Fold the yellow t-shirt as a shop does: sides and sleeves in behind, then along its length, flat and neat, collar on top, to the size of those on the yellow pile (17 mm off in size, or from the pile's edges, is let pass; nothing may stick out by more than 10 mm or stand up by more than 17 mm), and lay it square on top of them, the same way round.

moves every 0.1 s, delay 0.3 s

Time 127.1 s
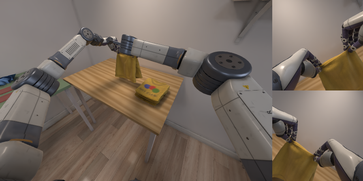C540 R499552401497583556534448578000t516541624i522555627m505558625r488549621l472550609e560534306 L472552421542585532446552434000t516462624i522447626m504446626r487453622l472451609e411552319 E509540

R498517498499500501500 L498517498
R496516494499500501500 L496516495499500501500
R494513491498500501500 L494513491498500502500e488502493
R491511487497500501500 L491511487497500502500e484499491
R489511484497500501500 L489511484498500502500
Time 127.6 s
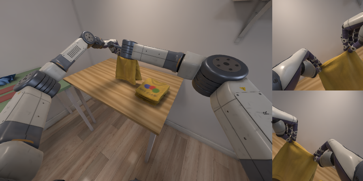C540 R499557401497583556534448579000t516541624i522555627m505558625r488549621l472550609e561537306 L472557421542585532446552434000t516462624i522447626m504446626r487453622l472451609e410555318 E509540

R488512484497500501500 L488513484498500502500
R488514484497500501500 L488515484497500502500
R488516485497500501500e497502500 L489516485497500501500
R489517486497500501500 L490516485497500501500
R489518486497500501500 L490518486497500502500
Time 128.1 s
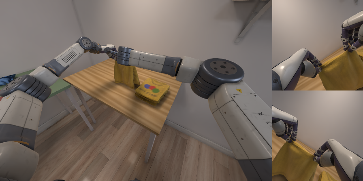C540 R494564394495585552535452581000t516541624i522554627m505558625r488549621l472550609e560539307 L467564414539587529444547432000t516462624i522447626m504446626r487453622l472451609e401556314 E509540

R490519485497500501500 L490519486498500502500
R490520486497500501500e498514502 L490520486498501502500
R490520486497500501500e496520503 L490520486497501502500
R489520486497500501500 L490520486497500502500
R491519487497500501500 L490520487498500502500
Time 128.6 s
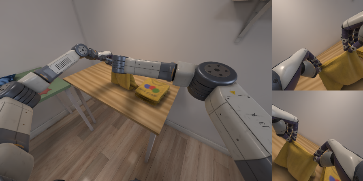C540 R488573386494588548536457583000t516541624i522554627m505558625r488549621l472550609e559542307 L461573406536590525443543430000t516462624i522447626m504446626r487453622l472451609e393560307 E509540

R491517487 L490518487498500502500
R491517488498500501500 L491516487498500501500
R491516488498500501500 L492516488498500501500
R491516488498500501500 L491516489498500501500
R492515489 L492515489
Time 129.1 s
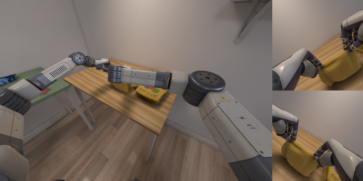C540 R483584379492590544536462585000t516541624i522554627m505558625r488549621l472550609e557550308 L456584399533592521441538428000t516462624i522447626m504446626r487453622l472451609e387563301 E509540

R493514490498500500500 L492514489499500501500
R492513490 L493513489499500501500
R492513490498500501500 L493513490498500501500
R493512490e497516500 L493513491e497501497
R494512491e497517499 L493512491499501501500e494497493
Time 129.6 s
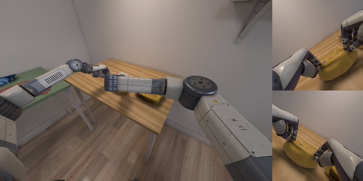C540 R479592373491591541537465586000t516541624i522554627m505558625r488549621l472550609e554554309 L451592393531593519441535427000t516462624i522447626m504447626r487453622l472451609e382565296 E509540

R494511492499500500500 L494510491e494498492
R494510492 L494509492499500501500
R494509492499500501500 L495510492
R495509493 L495509493
R496508494 L495508494
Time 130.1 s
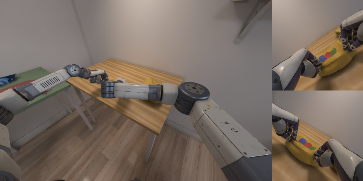C540 R475599368490592539537467587000t516541624i522554627m505558625r488549621l472550609e552561308 L448598387530594517440532427000t516462624i522447626m504447626r487453622l472451609e378565291 E509540

R496507494499500500500 L496507494499500500500
R496506494 L497507495
R497505496 L497505496
R498504498 L498503498
L499501499
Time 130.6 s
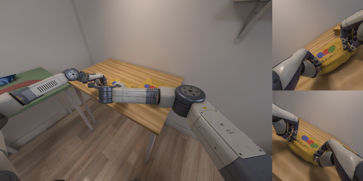C540 R472603364489592538537469587000t516541624i522554627m505558625r488549621l472550609e550564308 L445603384529594516440531426000t516462624i522447626m504446626r487453622l472451609e376565288 E509540

hold
R500499500
hold
hold
hold
Rt503531484i497479491m500494497r500503501l500502500 Lt503469485i497520491m501508495r500497500l499497500
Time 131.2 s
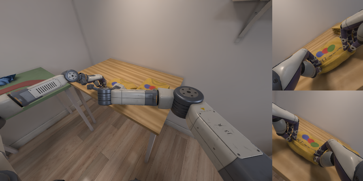C540 R471605363489592537537469587000t516541624i522554627m505558625r488549621l472550609e549565308 L444605383529594515440531426000t516462624i522447626m504446626r487453622l472451609e376566287 E509540

R500500499t501510494i499495497m500502499r499511501l499509501 Lt501489495i499503497m500497498r500490500l498489501
Rt499489500i499511499m499509501r500515500l499516501 Lt499509500i499488500m500488499r500481500l499482501
Rt498483500i499515499m499510500r500517500l500518500 Lt499514500i499484500m500487499r500485500l501482500
Rt499481501i498517499m499509501l501511499 Lt499517501i499484499m500487500r501492499
Rt499490500i499508499m500504500l501506499 Lt499509501i499493499m500494501r500493500l501494499
Rt500498500i499501499 Lt500502500r500495500
